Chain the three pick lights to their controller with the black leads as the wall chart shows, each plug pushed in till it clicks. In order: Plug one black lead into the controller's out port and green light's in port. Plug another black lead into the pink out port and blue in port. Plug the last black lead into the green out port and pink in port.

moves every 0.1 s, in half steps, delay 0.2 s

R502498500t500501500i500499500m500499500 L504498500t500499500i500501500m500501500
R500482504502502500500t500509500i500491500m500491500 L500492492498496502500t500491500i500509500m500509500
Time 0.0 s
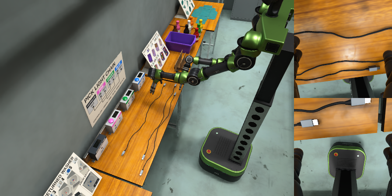C546 R559847630488599500539505592126t500425646i512574647m488574647e657790629 L499835608495600504560500580126t500575645i512426647m488426647e570763557

R496458510506508500500t500512500i500488500m500488500 L494482482492490506500t500488500i500512500m500512500
R491426524510516502500t500511500i500489500m500489500 L489472466488480510500t500489500i500511500m500511500
R491402542514524502500t500510499i500490499m500490499 L487464456484474514500t500489500i500511500m500511500
R497386566516534502500t500511500i500489500m500489500 L487456444484466516500t500489500i500511500m500511500
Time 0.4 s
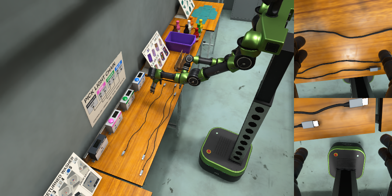C546 R558842632488599502542503591108t500436646i512562647m488562647e657790629 L498834606492600501556504583109t500564646i512438647m488438647e572765556

R504378588518542502500t500511500i500489500m500489500 L487446434484458520500t500489500i500511500m500511500
R518382610518550504500t500512500i500488500m500488500 L492440426484452522500t500489500i500511500m500511500
R527390627518556506500t500511500i500489500m500489500 L496434420486446522500t500489500i500511500m500511500
R541402635516560506500t500511500i500489500m500489500 L502432416490444522500t500489500i500511500m500511500
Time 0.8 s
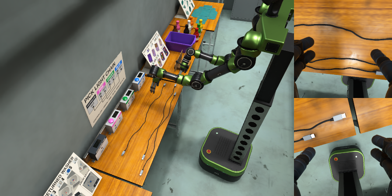C546 R558824644488598514560496580083t500449646i512549647m488549647e657789631 L495826596484598489536516592084t500551646i512450647m488450647e578773552

R551412641516560506500t500511500i500488500m500488500 L506430414492442522500t500489500i500511500m500511500
R561422643514560506500t500512500i500488500m500488500 L512430412496442522500t500489500i500512500m500512500
R569430644514560506500t500505499i500496499m500496499 L516430414498442522500t500496499i500503499m500503499
R577438642514560506500t500516497i500488498m500488498 L520432414502442522500t500485497i500512498m500512498
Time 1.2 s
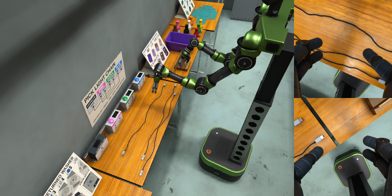C546 R565809667491596525583493556055t500463646i512536647m488536647e658790635 L495815582477595478503523597057t500538646i512463647m488463647e586780547

R585444640512560506500t500505499i500496499m500496499 L524432415506442522500t500496499i500503499m500503499
R595450636512560506500t500514497i500489498m500489498 L528434417508442522500t500486497i500511498m500511498
R601456634512560506500t500495501i500503501m500503501 L532436419510444522500t500503501i500499501m500499501
R607460628512558506500 L532440425510448520500
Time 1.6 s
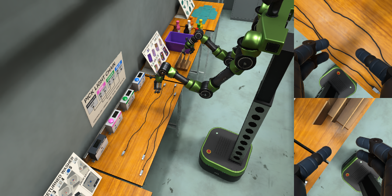C546 R578799690498594533597494525036t500474644i512527645m488527645e661790640 L498804568474593473469519593040t500528644i512471645m488471645e593785542

R611464621512556506500t500492502 L532444433510452520500t500507502
R608468606512550506500 L529452443510460518500
R598474590510544504500 L525460451510466516500
R582478572510536502500 L521466458510472512500
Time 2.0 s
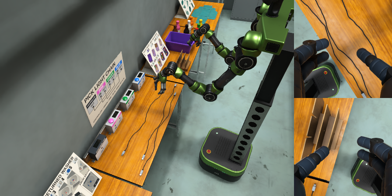C546 R595793710505592538600497493045t500468645i512531646m488531646e666790644 L503795556471591471443509582045t500532645i512470647m488470647e599789538

R567484554506528502500 L517472466508478510500
R547488535506520500500 L513482476504484506500
L508490486
R512496506502504500500 L506496494500496502500
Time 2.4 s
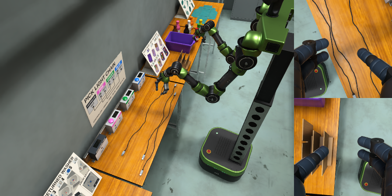C546 R607790721510591540597500476045t500468645i512531647m488531647e668791646 L506790551470591471432501574045t500532646i512470647m488470647e602790536

hold
hold
hold
hold
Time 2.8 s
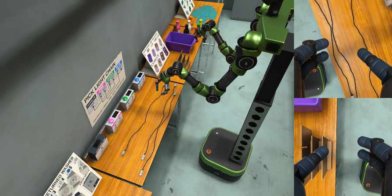C546 R608790722511591541597500474045t500468645i512531647m488531647e669791646 L506790550469591470431500572045t500532646i512470647m488470647e603790536

hold
R504498498 L502496498
hold
hold
L504498498
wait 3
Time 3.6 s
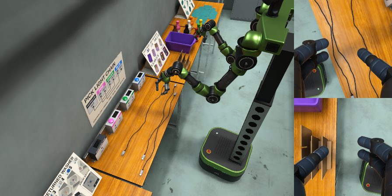C546 R608790721511591541597500474045t500468645i512531647m488531647e669791646 L506790550469591471431500572045t500532646i512470647m488470647e603790536

hold
B502505501
B506512502
B510521504
B513529505
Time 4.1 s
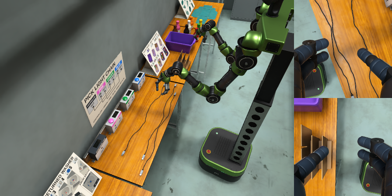C546 R607790721511591540597500474045t500468645i512531647m488531647e667791644 L506789549469590470431500572045t500532646i512470647m488470647e601790534

B517538507
B520544508
B523550509
B525555509
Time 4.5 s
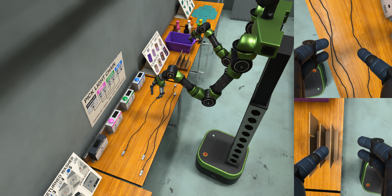C546 R590790709510591541597500476045t500468645i512531647m488531647e652791635 L492790536470590470429500571045t500532646i512470647m488470647e588790523

B527560510
B528563511
B529565512
B530566512
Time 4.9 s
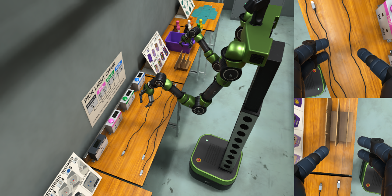C546 R564790691509591541598500479045t500468645i512531647m488531647e628791618 L471790515471590469427500569045t500532646i512470647m488470647e568790505

B530566512
B529564512
B528561511
B527558510
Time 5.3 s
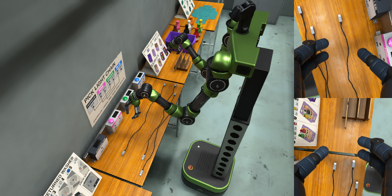C546 R534790669508591541598500482045t500468645i512531647m488531647e601791599 L447790489472591468425500566045t500532646i512470647m488470647e545790484

B525554510
B522548509
B519542507
B515535506
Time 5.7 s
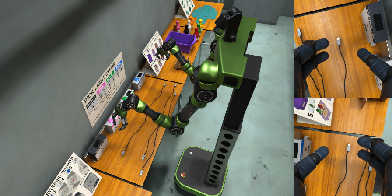C546 R510790650507591542599500485045t500468645i512531647m488531647e580791582 L429790468473591467423500564045t500532646i512470647m488470647e527791466

B512527505
B508518504
B505510502
hold
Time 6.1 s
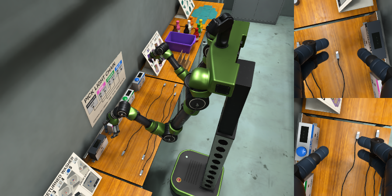C546 R498790640506591542599500487045t500468645i512531647m488531647e569791573 L419790456474591467422500563045t500532646i512470647m488470647e518791456

hold
hold
hold
hold
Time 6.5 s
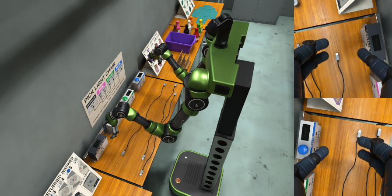C546 R498790640506591542599500487045t500468645i512531647m488531647e568791572 L420790457474590467422500563045t500532646i512470647m488470647e517791455

hold
R501502496 L500504498
R502512498e498512502 L502512498e498512500
R504526501e498528502 L504526501e498528500
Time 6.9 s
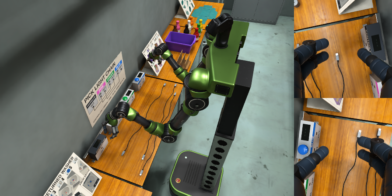C546 R498790639506591542599500487045t500468645i512531647m488531647e568791572 L419790456474591467422500563045t500532646i512470647m488470647e517790455

R504544501e498544502 L504542501e498544500
R504558501e500554500 L504556501e502554500
R502568500e505558497 L502566500e504558501
R502564498e502558498 L502566498e504558501
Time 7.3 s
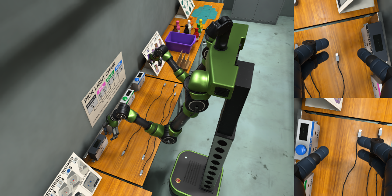C546 R498796640506591542599500487045t500468645i512531647m488531647e568797572 L419796456474591467422500563045t500532646i512470647m488470647e517796455

R502558498e500556500 L502560498e500556500
R502554498e498556502 L502554498e498556500
R502556498e498556500 L502556498e498556500
R502556500e498556502 L502554498e498556502
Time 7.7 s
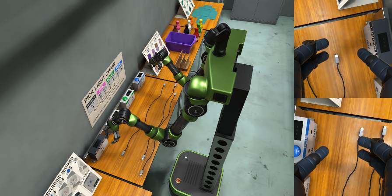C546 R498806640506591542599500487045t500468645i512531647m488531647e569806572 L419806456474591467422500563045t500532646i512470647m488470647e518806455

R502556500e498556502 L502554500e498556502
R502554500e498556502 L502552500e496556501
R502554498e498556502 L502554500e496556501
R502550498e496556501 L502552498e496556501
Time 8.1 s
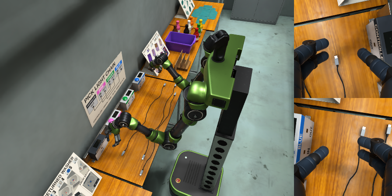C546 R498816640506591542599500487045t500468645i512531647m488531647e568815572 L419815456474591467422500563045t500532646i512470647m488470647e518815455

R502544498e493554505 L502544498e492554501
R502530500e493540505 L502530498e492540501
hold
hold
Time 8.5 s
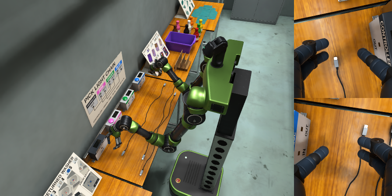C546 R498823640506591542599500487045t500468645i512531647m488531647e568824572 L419823456474591467422500563045t500532646i512470647m488470647e517824455

hold
hold
E493501
R502500498 E470502
E438505
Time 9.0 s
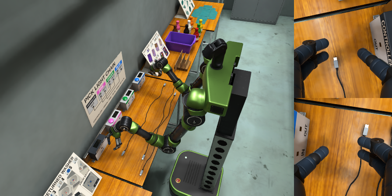C546 R498824640506591542599500487045t500468645i512531647m488531647e568825572 L419824456474591467422500563045t500532646i512470647m488470647e517824455

E409507
E395508
E403507
E431505
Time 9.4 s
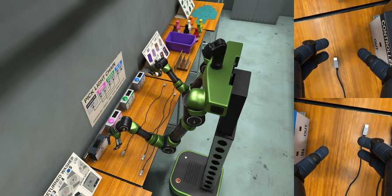C546 R498824640506591542599500487045t500468645i512531647m488531647e568825572 L419824456474591467422500563045t500532646i512470647m488470647e517824455

hold
hold
hold
hold
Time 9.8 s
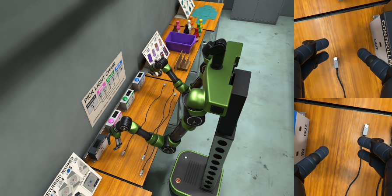C546 R498824640506591542599500487045t500468645i512531647m488531647e568825572 L419824456474591467422500563045t500532646i512470647m488470647e517824455

hold
hold
R517514504498504501500 L514514512502498499500
R534530507498508501500 L525530524502494499500
R550552511496516502500 L539552536504488498500
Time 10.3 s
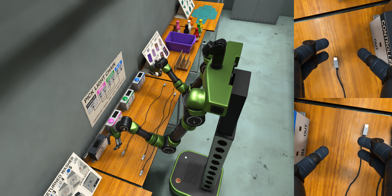C546 R498824640506591542599500486045t500468645i512531647m488531647e568825572 L419824456474591467422500563045t500532646i512470647m488470647e517825455

R560566514494522502500 L547566543506484498500
R565582514492530501500 L550582546507480495500
R563592515492534501500 L548592547508476494500
R555594511493532503500 L541596541507476495500
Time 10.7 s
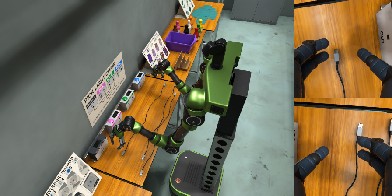C546 R507834642509592538597500476045t500468645i512531647m488531647e575827569 L426834463478592467417500556045t500532646i512470647m488470647e526827456

R545588509494528502500 L535590535507480497500
R535574507494520502500 L528576525506486498500
R527560506496514502500 L520560517504490500500
R518538501 L513540510
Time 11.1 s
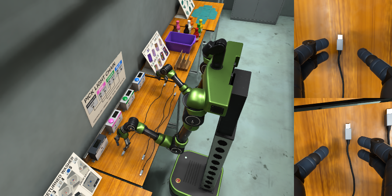C546 R514849644514594532592500460045t500468645i512531647m488531647e582829564 L432849469484594468411500546045t500532646i512470647m488470647e533829456

R509520501
hold
hold
hold
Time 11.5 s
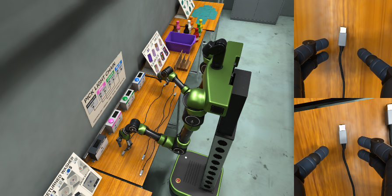C546 R517854644515594531590500457045t500468645i512531647m488531647e583830563 L433854470485594469410500544045t500532646i512470647m488470647e536830455

hold
R505512507486500508500t500505500i500495500m500495500 L499512492514500492500t500495500i500505500m500505500
R510528513473500514500 L496528484529500486500
R512540519460502519500t500505500i500495500m500495500 L493540479540498481500t500495500i500505500m500505500
R512544519458500520500t500505500i500495500m500495500 L493546479543498479500t500495500i500505500m500505500
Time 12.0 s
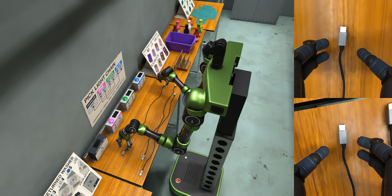C546 R517856645512596525590500457039t500471645i512528646m488528646e583829564 L433856470488596474410500544039t500529646i512473647m488473647e535829455

R509540516462500518500t500505500i500495500m500495500 L494540481538498482500t500495500i500505500m500505500
R509534511471500514500t500505500i500495500m500495500 L496534486531500487500t500495500i500505500m500505500
R505522507482500510500t500505500i500495500m500495500 L501524491520500491500t500495500i500505500m500505500
R503514503t500505500i500495500m500495500 L502516495t500495500i500505500m500505500
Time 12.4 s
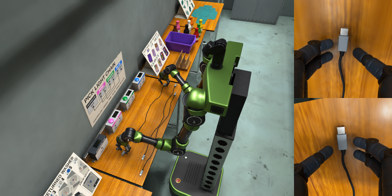C546 R518863647502600504590500457028t500477645i512522646m488522646e582829569 L432863468498600496410500543028t500523645i512478647m488478647e532829453

Rt500505500i500495500m500495500 Lt500495500i500505500m500505500
R502502499t500505500i500495500m500495500 Lt500495500i500505500m500505500
Rt500505500i500495500m500495500 Lt500495500i500505500m500505500
Rt500505500i500495500m500495500 Lt500495500i500505500m500505500
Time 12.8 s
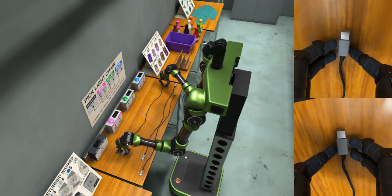C546 R518865647500600500590500457016t500483645i512517647m488517647e582828570 L432865467500600500410500543016t500517645i512484647m488484647e532829452

Rt500501500i500499500m500495500 Lt500499500i500501500m500505500
Rt500504498i500497499m500497499 Lt500496498i500503499m500503499
Rt500512494i500490496m500491496 Lt500488494i500510496m500508496
Rt500520490i500485493m500486493 Lt500480490i500515493m500513493
Rt500520490i500484493m500485493 Lt500480490i500517493m500515493
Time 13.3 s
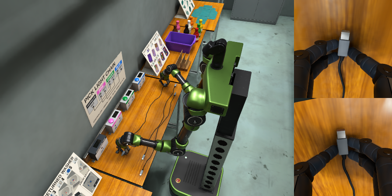C546 R518865647500600500590500457012t500485645i512515647m488514647e582828570 L432865467500600500410500543012t500515645i512486647m488487647e532829452

Ri500484493 Li500517493
Rt500517492m500485494 Lt500482492
Lt500482491i500516493
hold
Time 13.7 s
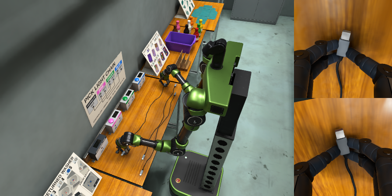C546 R518865647500600500590500457008t500488644i512514646m488513646e582828570 L432865467500600500410500543008t500512644i512486646m488488646e532829452

hold
R496472495 L499482498496504502500
R485444489502498499500 L499466498491510504500
R460412482511486495500 L497452499484520509500
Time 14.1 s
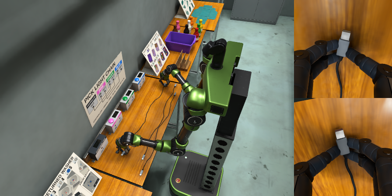C546 R518864647500600500590500457008t500488644i512514646m488513646e582828570 L432865467500600500410500543008t500512644i512486646m488488646e532829452

R432398473522470491500 L496450500476530515500
R403402456536452487500 L491452499471540519500
R385416440545440487500 L488454498466548523500
R380436423548432490500 L485454496467552525500
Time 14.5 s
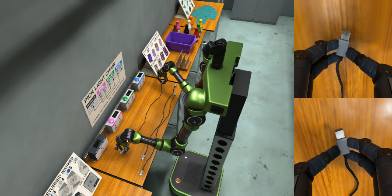C546 R509850644503599511595500469008t500488644i512514646m488513646e577827572 L431857467493599489417500556008t500512644i512486646m488488646e531829453

R382452411546428496500 L482458493470556526500
R388466400538422501500 L477460492478560525500
R395478391526418504500 L473466492483564522500
R399488380514414503500 L464470492491566515500
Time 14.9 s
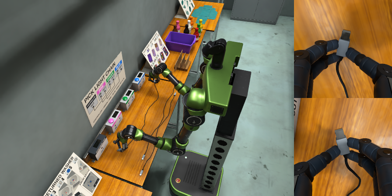C546 R489841632498593536600499508008t500488644i512514646m488513646e572827568 L427850466474594478438501578008t500512644i512486646m488488646e533829453

R401496375507412501500 L457476490495568509500
R404504367502412499500 L450484491499570503500
R405512360500414500500 L447492492498572501500
R409522354498422501500 L446502495500570500500
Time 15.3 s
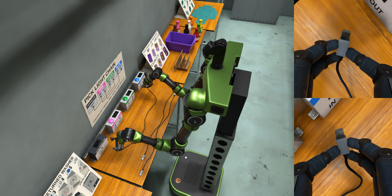C546 R472840612479590538585497553008t500488644i512514646m488513646e568826565 L421846465461591486471502596008t500512644i512486646m488488646e528828452

R414532354497430499500 L445512498500568500500
R421544366497448499500 L448522500500560500500
R429552385497464499500 L450528504500552500500
R443556413 L456534508500534500500
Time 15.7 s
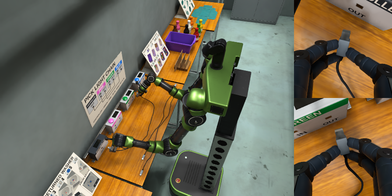C546 R457844589467590527557496582008t500488644i512514646m488513646e562825563 L411848465458591501508502600008t500512644i512486646m488488646e515824449

R458552442 L465532509
R478538468 L479522507
R490520487 L491510504
Rt500516493i500483493m500485493
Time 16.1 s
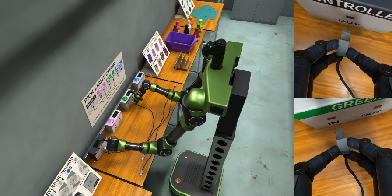C546 R449853577466591524550496586008t500488644i512514646m488513646e559824560 L405854466459591508523502597008t500512644i512486646m488488646e508821449

R502500499499498503500
hold
hold
R503498501
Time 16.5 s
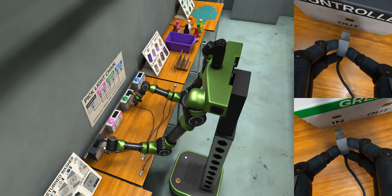C546 R448854576465591523550497587008t500488644i512513646m488513646e559824560 L404854466459591508523502597008t500512644i512486646m488488646e508820449

L503498501
hold
R503498503 L503498503
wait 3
R499498503495502487500 L499498503493502490500
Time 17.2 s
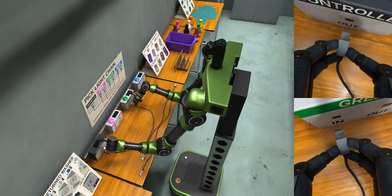C546 R448854577464591523550497587008t500488644i512513646m488513646e559824560 L404854466459591507523502597008t500512644i512486646m488488646e508821449

R495500504490502476500 L497498503486502478500
R490498507487502464500 L492496506480502467500
R488498507485502461500 L490496507478500464500
R488494507485502459500 L490494507477500462500
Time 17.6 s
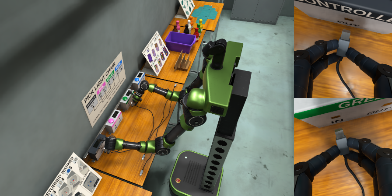C546 R448854577474595519550496587008t500488644i512513646m488513646e553821562 L404854467468595503524506597008t500512644i512486646m488488646e502818450

R488492507485504461500 L490492507478500464500
R488490507485504465500 L490490507479500466500
R485490506487502471500 L488490507483500470500
R489492505491502480500 L492492506488500481500
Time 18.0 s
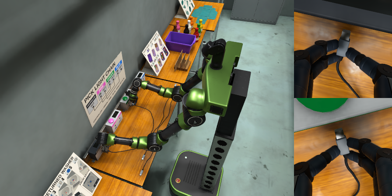C546 R446854578496599512550492586008t500488644i512513646m488513646e540812566 L402854467488599491526512596008t500512644i512486646m488488646e490809453

L497494503493500490500
hold
R504496500
hold
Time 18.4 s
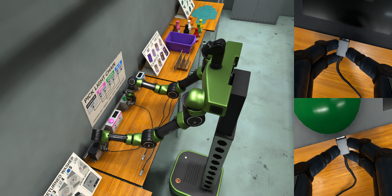C546 R444853578505600508550491586008t500488644i512513646m488513646e534807568 L401853468497599485527515595008t500512644i512486646m488488646e484804454

hold
L501498502
R498500501 L497496503
R494500502 L493496503
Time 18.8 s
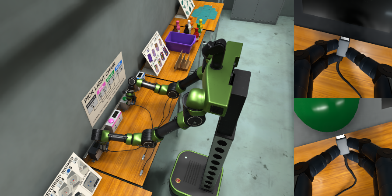C546 R444853578505600508550491586008t500488644i512513646m488513646e534807568 L401853468497599485527515595008t500512644i512486646m488488646e484803454

R491500504 L491496504
R489498505 L490498507
R489498505t500515494i500483492m500484493 L490498507
R487498505 L488496507
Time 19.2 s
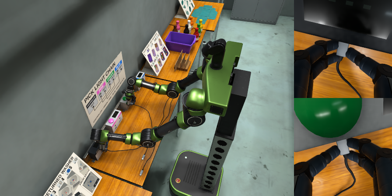C546 R443853579505600508550491586008t500488644i512513646m488513646e533806568 L399853468497599485527515595008t500512644i512486646m488488646e483802455

R486498508 L486496508
R484498509 L482496510
R482498510 L482498508
R482498508 L480496509
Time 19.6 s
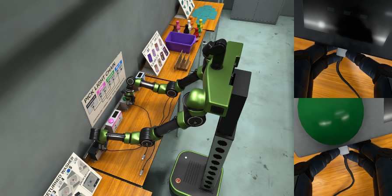C546 R441853579506600508550491586008t500487644i512513646m488512646e531804569 L398853469497599485527515595008t500512644i512486647m488488646e481800455

R482498508
hold
hold
hold
